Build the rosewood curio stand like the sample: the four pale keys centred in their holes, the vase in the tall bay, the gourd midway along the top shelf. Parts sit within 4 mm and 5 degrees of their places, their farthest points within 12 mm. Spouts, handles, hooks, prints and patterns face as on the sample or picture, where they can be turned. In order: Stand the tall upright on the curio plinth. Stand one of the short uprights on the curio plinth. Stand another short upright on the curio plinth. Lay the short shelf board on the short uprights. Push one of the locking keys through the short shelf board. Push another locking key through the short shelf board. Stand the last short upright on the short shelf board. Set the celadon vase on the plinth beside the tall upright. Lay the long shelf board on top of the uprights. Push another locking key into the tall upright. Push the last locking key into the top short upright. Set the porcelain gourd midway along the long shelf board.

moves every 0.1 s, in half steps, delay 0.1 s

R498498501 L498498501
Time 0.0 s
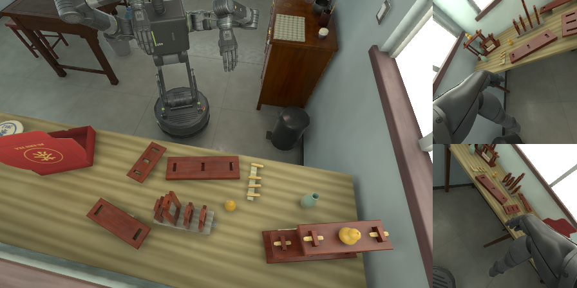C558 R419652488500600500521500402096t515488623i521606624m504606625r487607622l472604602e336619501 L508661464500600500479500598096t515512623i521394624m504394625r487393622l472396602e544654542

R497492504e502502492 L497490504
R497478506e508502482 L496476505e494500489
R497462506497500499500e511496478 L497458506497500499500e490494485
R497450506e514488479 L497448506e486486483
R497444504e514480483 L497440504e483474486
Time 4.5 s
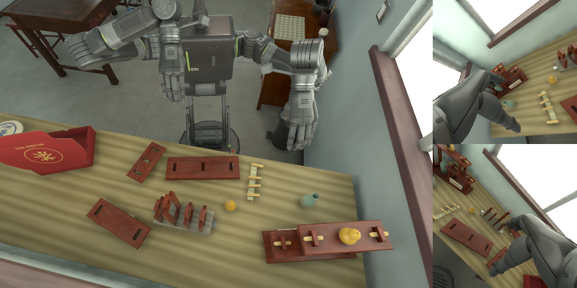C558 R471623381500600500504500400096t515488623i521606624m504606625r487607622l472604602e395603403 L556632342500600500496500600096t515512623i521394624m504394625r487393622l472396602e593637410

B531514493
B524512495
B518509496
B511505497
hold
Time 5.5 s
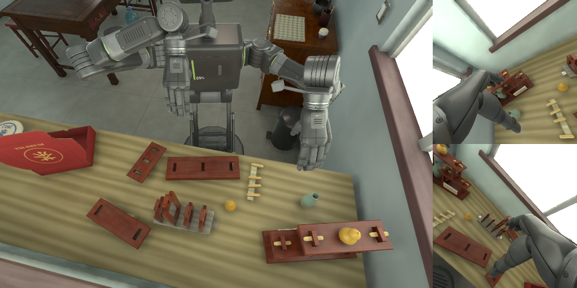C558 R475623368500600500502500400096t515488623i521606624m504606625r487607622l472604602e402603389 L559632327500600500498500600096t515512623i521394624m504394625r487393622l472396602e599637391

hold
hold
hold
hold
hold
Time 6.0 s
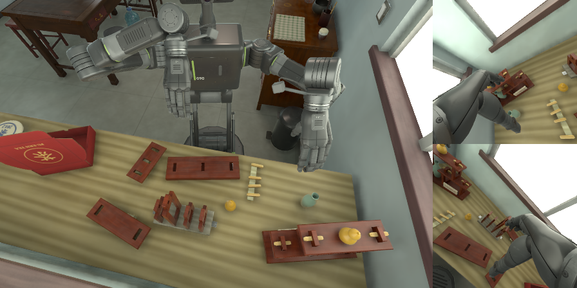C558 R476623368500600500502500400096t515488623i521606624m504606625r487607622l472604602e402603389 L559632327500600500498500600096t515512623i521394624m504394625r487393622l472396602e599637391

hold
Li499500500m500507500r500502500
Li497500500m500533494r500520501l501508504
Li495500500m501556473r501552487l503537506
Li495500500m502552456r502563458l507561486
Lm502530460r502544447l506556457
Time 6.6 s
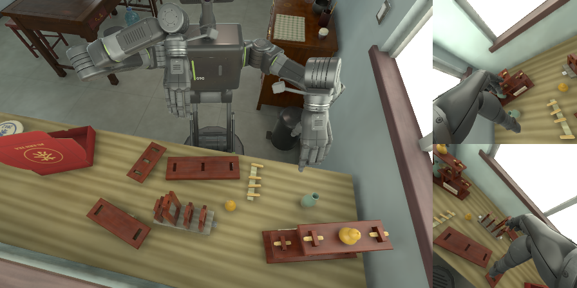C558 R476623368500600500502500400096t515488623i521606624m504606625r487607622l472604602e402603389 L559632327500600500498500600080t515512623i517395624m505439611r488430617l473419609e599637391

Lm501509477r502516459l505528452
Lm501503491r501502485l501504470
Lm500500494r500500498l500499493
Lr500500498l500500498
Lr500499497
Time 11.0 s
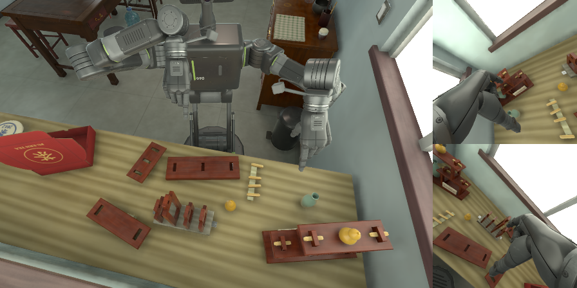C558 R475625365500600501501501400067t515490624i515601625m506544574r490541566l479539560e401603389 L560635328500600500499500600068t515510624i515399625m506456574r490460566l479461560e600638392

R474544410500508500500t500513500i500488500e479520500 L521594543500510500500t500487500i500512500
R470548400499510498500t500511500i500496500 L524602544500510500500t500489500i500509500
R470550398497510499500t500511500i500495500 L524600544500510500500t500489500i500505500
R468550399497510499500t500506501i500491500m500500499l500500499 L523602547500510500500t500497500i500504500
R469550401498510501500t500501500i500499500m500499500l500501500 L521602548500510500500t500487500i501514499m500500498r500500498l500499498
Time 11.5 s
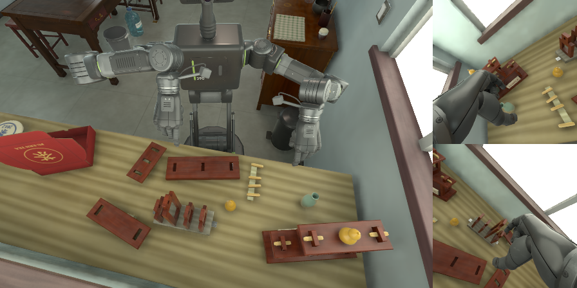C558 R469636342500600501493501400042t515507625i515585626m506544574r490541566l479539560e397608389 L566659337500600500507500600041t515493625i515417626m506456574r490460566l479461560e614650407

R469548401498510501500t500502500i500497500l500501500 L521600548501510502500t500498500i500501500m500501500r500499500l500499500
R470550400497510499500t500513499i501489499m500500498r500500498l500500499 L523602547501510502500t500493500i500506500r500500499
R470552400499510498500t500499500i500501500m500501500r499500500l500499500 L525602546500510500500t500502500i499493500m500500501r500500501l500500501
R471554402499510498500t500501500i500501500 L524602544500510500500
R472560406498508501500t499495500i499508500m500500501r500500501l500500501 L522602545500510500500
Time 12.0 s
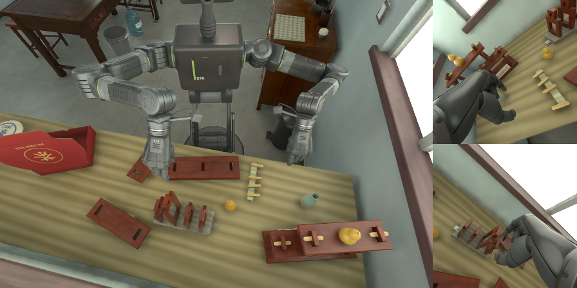C558 R462649317500600501485501401032t515513625i516578625m506544573r490540565l479539559e399617384 L572685348500600500516500599033t515487625i515421625m506457574r490460566l478460560e624655429

R474564414498508501500t500499500 L522604545500508500500
R481562440497506499500 L520604541500508500500
R489552467 L517598536500508500500
R496532489 L511584528500506500500
R499512498 L505562518
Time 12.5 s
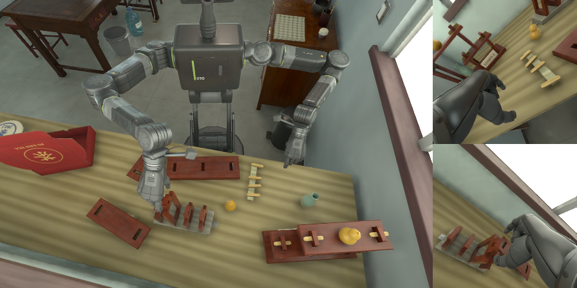C558 R457664301500600500480500402038t515511625i515583625m506544574r490540566l478539560e404625379 L577710358500600500523500597036t515488625i515418625m506456574r490460566l478461560e628651444

L502534508
hold
hold
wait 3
R496494502 L496496502
R496494505 L496494502
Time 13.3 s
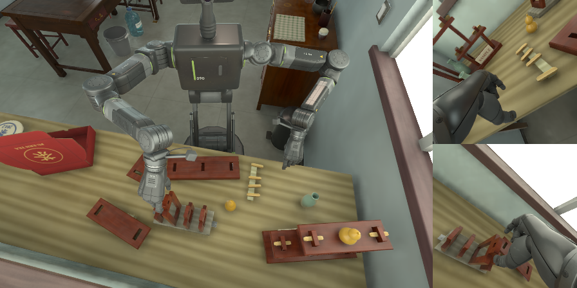C558 R457664300500600500480500402038t515511625i515583625m506544574r490540566l478539560e404626379 L578717359500600500523500597036t515488625i515418625m506456574r490460566l478461560e628651446

hold
hold
hold
R496524502500502500500
R495548503
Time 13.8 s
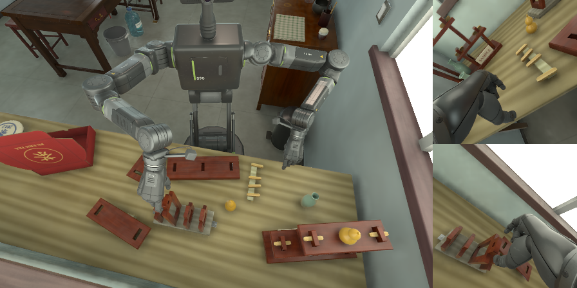C558 R457664301500600500480500402038t515511625i515583625m506544574r490540566l478539560e403626379 L577716359500600500523500597036t515488625i515418625m506456574r490460566l478461560e628651446

R495558503
R495544503
R496524502
hold
hold
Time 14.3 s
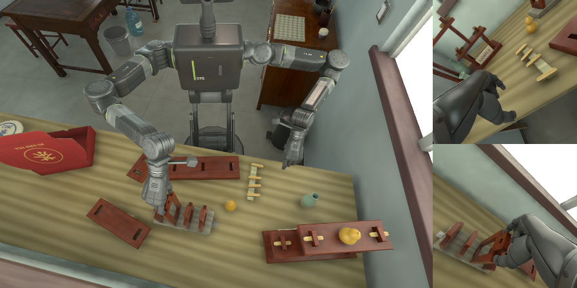C558 R457675301500600500479500402038t515511625i515583625m506544574r490540566l478539560e402631378 L577716359500600500523500597036t515488625i515418625m506456574r490460566l478461560e628651446

hold
Rt500505499i500495500
hold
Ri500495500
Rt500504500i500495500
Ri500495500
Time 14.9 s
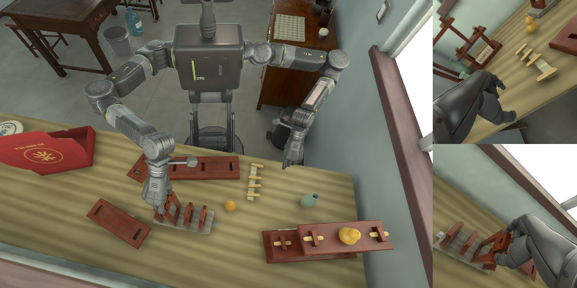C558 R457675301500600500479500402031t515515624i515578625m506544574r490540566l478539560e402631378 L577716359500600500523500597036t515488625i515418625m506456574r490460566l478461560e628651446

Rt500503500i500495500
Rt500503500i500495500
Rt500504500i500498500
Rt500501500i500498500
Rt500506500i501492499m500500499r500500499l501500499
Rt501511498i502487497m500500497r500500497l501500497
Rt501514498i502485497
R496490502t501515497i502485497m500500497r500500497
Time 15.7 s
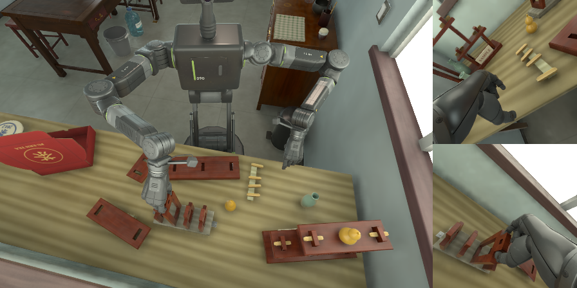C558 R457675301500600500479500402024t515519624i515573625m506544573r490540565l479539559e402631378 L577716359500600500523500597036t515488625i515418625m506456574r490460566l478461560e628651446

R498474501m500500497r500500497l501500497
R501456511t501515497i501486497m500500497
R506446528m500500497r500500497
R515448553500498500500i501485497m500500497r500500497l500500498
R524460578500496500500
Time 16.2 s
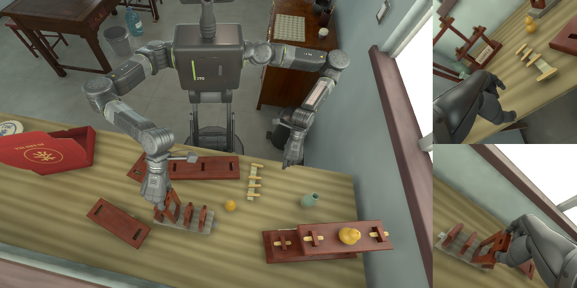C558 R457668303500600500479500402023t515520624i515572625m506544568r491540561l480539555e402628379 L577716359500600500523500597036t515488625i515418625m506456574r490460566l478461560e628651446

R532472596m500500497r499501497l500500498
R536484608501496502500
R544488610501496502500
R553494610502494499500m500501498r500501499l500501499e505478504
R565494603502492499500
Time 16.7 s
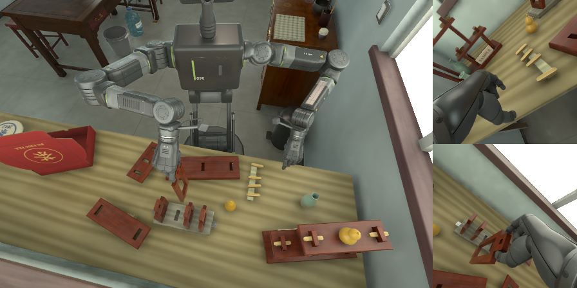C558 R466662325499600499482499402023t515520624i515572625m506544564r490541557l479539552e398623382 L577716359500600500523500597036t515488625i515418625m506456574r490460566l478461560e628651446

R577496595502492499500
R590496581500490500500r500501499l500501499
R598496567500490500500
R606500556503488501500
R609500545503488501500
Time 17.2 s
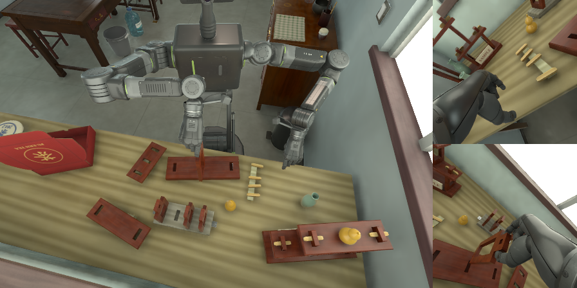C558 R486661347500600499490499401024t515520624i515572625m506545563r490542556l478541551e409617379 L577716359500600500523500597036t515488625i515418625m506456574r490460566l478461560e628651446

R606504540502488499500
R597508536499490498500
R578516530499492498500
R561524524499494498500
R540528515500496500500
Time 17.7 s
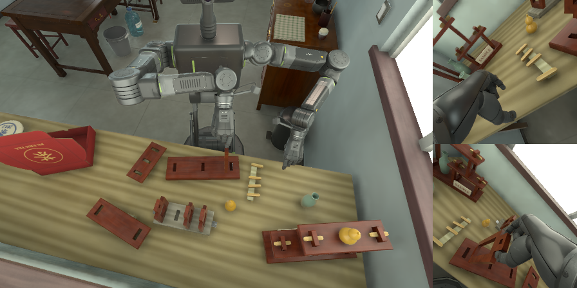C558 R511663356499600500498500400024t515520624i515572625m506545563r490542556l478541551e431616375 L578716359500600500523500597036t515488625i515418625m506456574r490460566l478461560e628651445

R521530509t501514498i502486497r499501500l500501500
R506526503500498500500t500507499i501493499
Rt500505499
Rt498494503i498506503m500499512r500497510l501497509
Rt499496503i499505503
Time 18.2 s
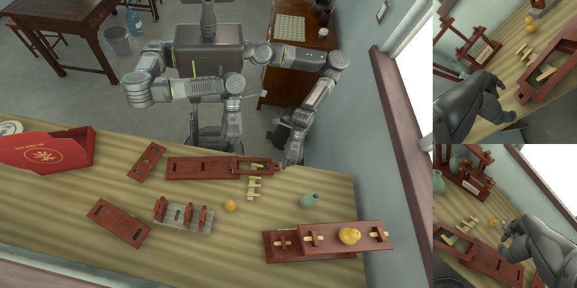C558 R516670358499600500501500400000t516536621i517555622m506545563r489543556l478542551e437618374 L577716359500600500523500597036t515488625i515418625m506456574r490460566l478461560e628651445

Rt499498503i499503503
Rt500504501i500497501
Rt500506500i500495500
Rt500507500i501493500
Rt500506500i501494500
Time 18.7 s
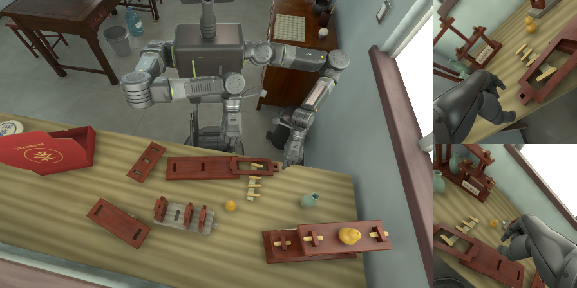C558 R516669358499600500501500400000t515535625i516558626m506544574r490540566l479539560e437618374 L577716359500600500523500597036t515488625i515418625m506456574r490460566l478461560e628651445

R482500501t500494500i499506500 L491496500500496500500t500501500i500499500
R455504502t500487499i498514499 L483496498500486500500
R420508500t500481499i498521500 L471498497500476500500
R394512498t500481500i499520500 L461506496502466499500
R381514499t500483500i500517500 L461528496500468500500
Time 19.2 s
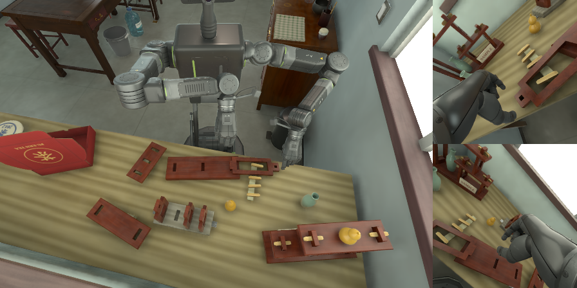C558 R509670358499600500501500400011t515528624i515566626m506544575r490540566l479539560e430619374 L575716359500600500515500599037t515489625i515417625m506456574r490460566l478461560e627654443

R377516501 L475560496499478498500
R377514501 L488574500499490498500
R379514500 L496564502
R379514500 L498536501
R377514501 L498516501500500500500
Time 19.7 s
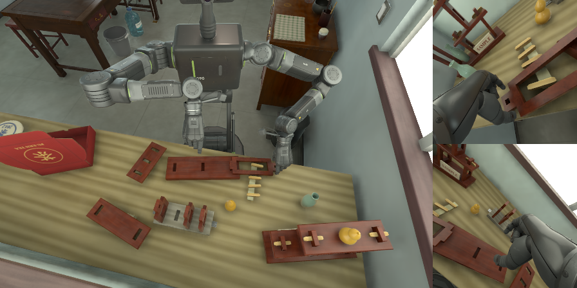C558 R480674357500600500501500400036t515512624i515582626m506544575r490540566l479539560e400623381 L570729358500600500499500600037t515489625i515417625m506456574r490460566l478461560e624665438

R376514499
R376514499
R376516499
R379514500
R379514500
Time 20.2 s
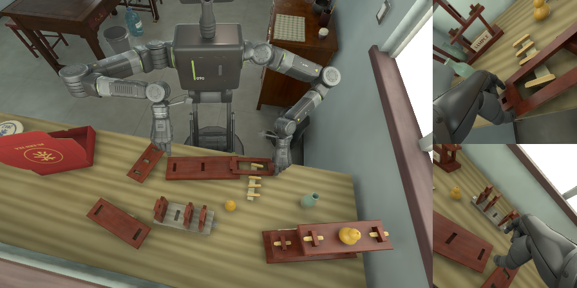C558 R450678357500600500501500400037t515511624i515583626m506544575r490540566l479539560e372631401 L570731358500600501499499600037t515489625i515417625m506456574r490460566l478461560e624666438

R378514498
R378514498
R378514498500500500500
R378514498
R380516497
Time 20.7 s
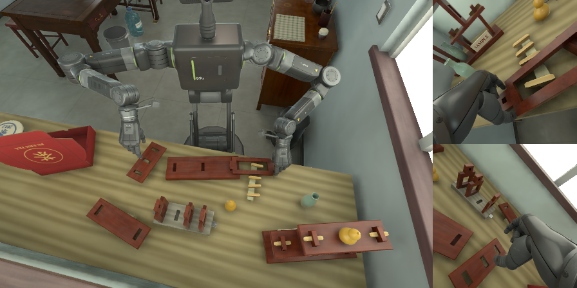C558 R420682357500600500501500400037t515511624i515583626m506544575r490540566l479539560e356639429 L569731358500600500499500600037t515489625i515417625m506456574r490460566l478461560e624666438

R381522499
R383526498
R401534497
R433540498
R463536500
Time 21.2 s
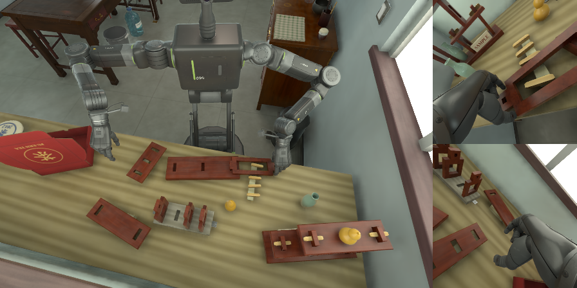C558 R392688356500600500501500400037t515511624i515583626m506544575r490540566l479539560e353643449 L569731358500600500499500600037t515489625i515417625m506456574r490460566l478461560e624666438

R486518499
hold
R502498499500500500500
hold
hold
hold
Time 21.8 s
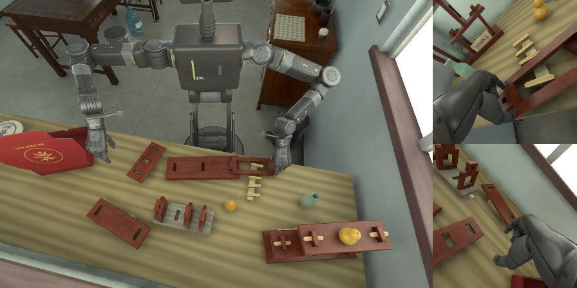C558 R387693356500600500501500400037t515511624i515583626m506544575r490540566l479539560e353644452 L569731358500600500499500600037t515489625i515417625m506456574r490460566l478461560e624666438

R503500496 L502500499
L504502498
R503500496
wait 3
Lt500496499i500505500
hold
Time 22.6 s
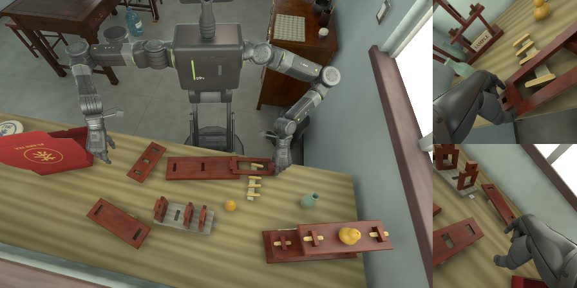C558 R387693356500600500501500400037t515511624i515583626m506544575r490540566l479539560e353644451 L570731358500600500499500600037t515489625i515417625m506456574r490460566l478461560e624666438

Lt500496500i500505500
Lt500496500i500505500
Li500505500
Lt500496500i500505500
Lt500496500i500505500
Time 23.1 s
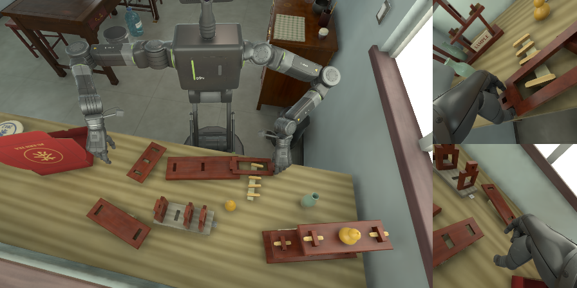C558 R387693356500600500501500400037t515511624i515583626m506544575r490540566l479539560e353644451 L570731358500600500499500600027t515483624i515425625m506456574r490460566l478461560e624666438

Li500505500
Lt500498500i501503500
Lt500492499i501508499m500500498r500500498l501500498
Lt501487498i502513497m500500497r500500497
Lt501486498i501514497m500500497l501500497
L500494500t501485497i501515496m500500497r500500497
L500486500m500500497r500500497l501500498
L502474499i502514497m500500497l501500498
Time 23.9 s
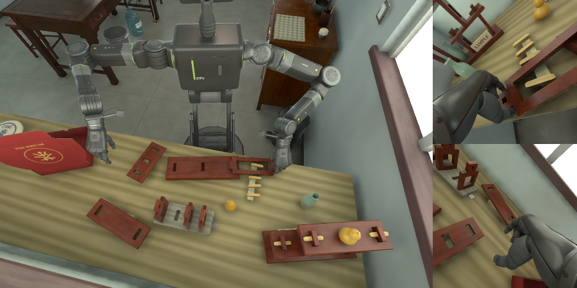C558 R387693356500600500501500400037t515511624i515583626m506544575r490540566l479539560e353644451 L570731358500600501499499600024t515481624i515428625m506456570r490460562l479461557e624666438

L502462499t501485497m500500497r500500497l500500498
L499450498
L495440498m500500497r500499497l500500498
L491434500
L488430500i501515497m500500497r500499498l500499498
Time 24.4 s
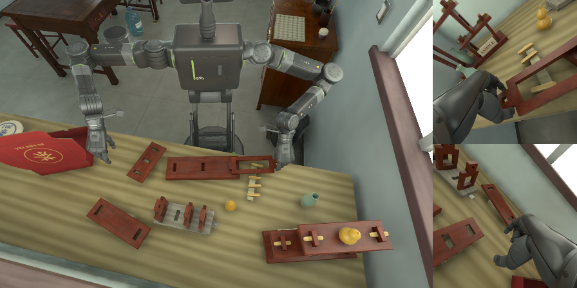C558 R387693356500600500501500400037t515511624i515583626m506544575r490540566l479539560e353644451 L569720358500600500499500600023t515481624i515428625m506456566r490460559l479460554e625662438

L484430500
L477430499
L472432499m500499499r499499499l500499499
L470434498
L467438498
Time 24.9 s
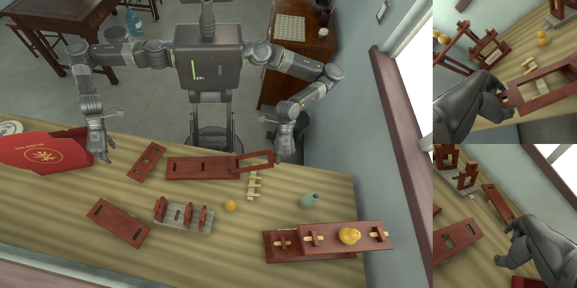C558 R387693356500600500501500400037t515511624i515583626m506544575r490540566l479539560e353644451 L564703358500600500499500600024t515481624i514428625m506456563r490459557l478459552e624660435

L462440498r500499499l500499499e483506452
L458442498e479504445
L454444500
L452446499
L447450499
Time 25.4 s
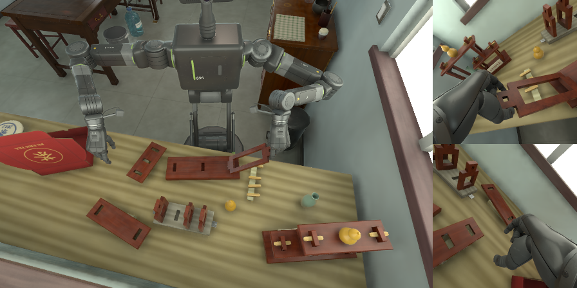C558 R387693356500600500501500400037t515511624i515583626m506544575r490540566l479539560e353644451 L554689358500600500499500600024t515481624i514428625m506455563r490458556l478458551e620662423

L444454498
L442458498
L440462499
L438466500e451482431
L436470499e457460437
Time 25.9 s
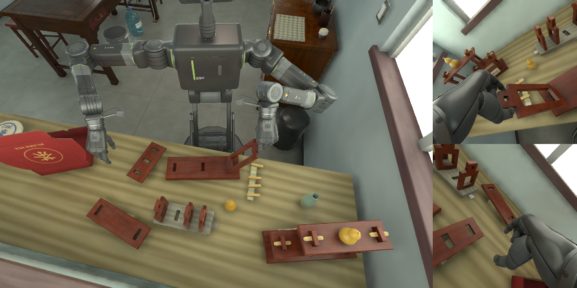C558 R387693356500600500501500400037t515511624i515583626m506544575r490540566l479539560e353644451 L540678358500600500499500600024t515481624i514428625m506455563r490458556l478458551e610663406

L436474499e459446442
R503498501 L434478500e458442448
L434482500e455442451
L434486500498500501500e455444456
L440494499e458450464
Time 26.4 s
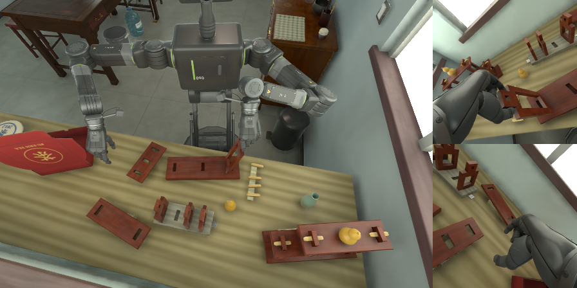C558 R387693356500600500501500400037t515511624i515583626m506544575r490540566l479539560e353643451 L523673357501600500499500600024t515481624i514428625m506455563r490458556l478458551e599651391

L450498500e461462471
L463500500e471474480
L478502501e482486487
L491502500e490494494
Le497498499
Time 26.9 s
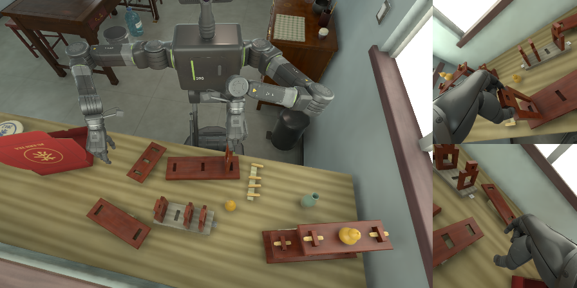C558 R387693356500600500501500400037t515511624i515583626m506544575r490540566l479539560e353644451 L513672357501600500499500600024t515480624i514428625m506455563r490458556l478458551e590642385

hold
hold
L509494500500500500500
L516486500501500497500e508480507
L521486500500500496500e515472510
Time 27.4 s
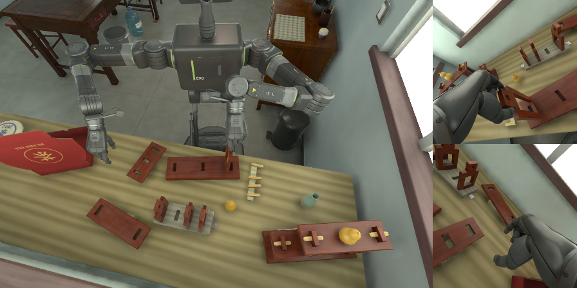C558 R387693356500600500501500400037t515511624i515583626m506544575r490540566l479539560e353644451 L513671357501600500499500600024t515480624i514428625m506455563r490458556l478458551e590641385

L522490502499502494500e516472512
L515496503e509482509
Le505490504
hold
hold
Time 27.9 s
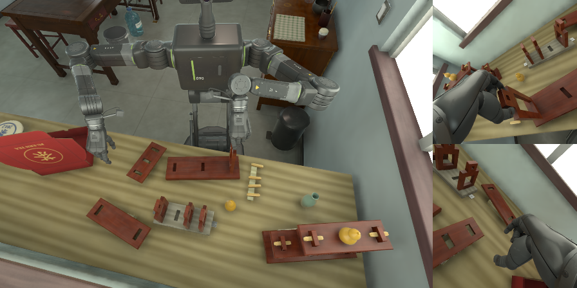C558 R387693356500600500501500400037t515511624i515583626m506544575r490540566l479539560e353644451 L516670358504600499500501600024t515481624i514428625m506455563r490458556l478458551e593636387

hold
hold
L504498500
L505498502
hold
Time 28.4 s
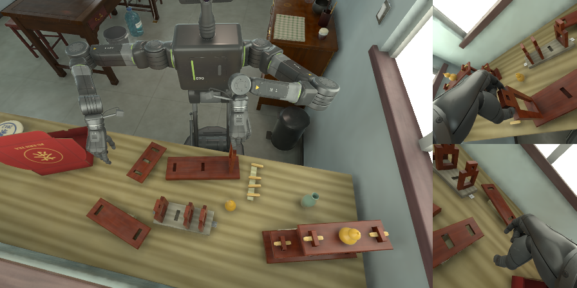C558 R387693356500600500501500400037t515511624i515583626m506544575r490540566l479539560e353644451 L517670357504600499500501600024t515481624i514428625m506455563r490458556l478458551e593636387

hold
hold
L500496500500500496500
L498494501500498491500e484480491
L496494502499498489500e482468492
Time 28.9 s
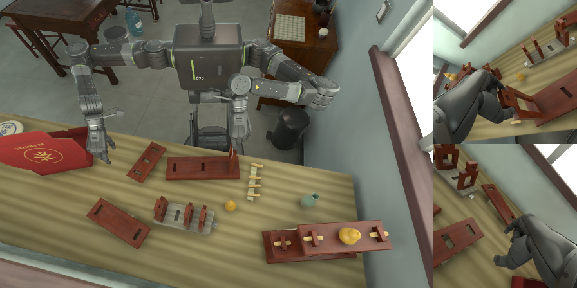C558 R387693356500600500501500400037t515511624i515583626m506544575r490540566l479539560e353644451 L517670357506600499500501600024t515481624i514428625m506455563r490458556l478458551e593636387

L498494501499500489500
hold
hold
hold
L503500501
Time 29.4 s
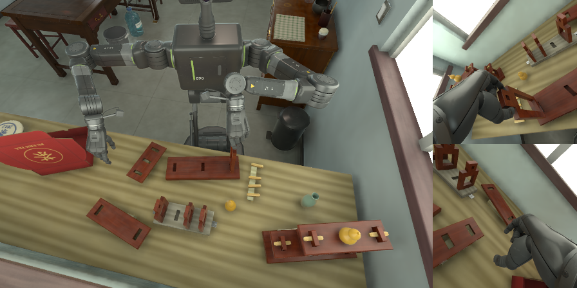C558 R387693356500600500501500400037t515511624i515583626m506544575r490540566l479539560e353644451 L516669357512599499499501600024t515481624i514428625m506455563r490458556l478458551e590631385

L501502502t500485498r500499500
L501504502
L500506500
L502506499
L503508501e503500501
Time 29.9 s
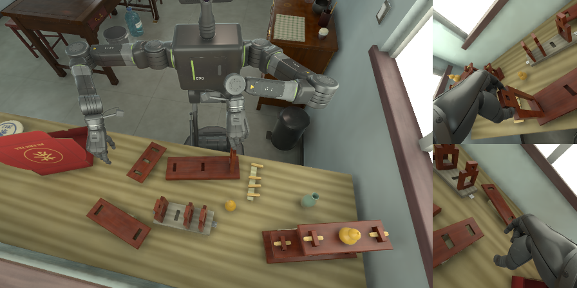C558 R387693356500600500501500400037t515511624i515583626m506544575r490540566l479539560e353644451 L516671357511599499499501600024t515481625i514428625m506455563r490457556l478458551e590632385

L503508501e503500501
L503508501e500502500
L503506501e500500500
L503508501
L503512501
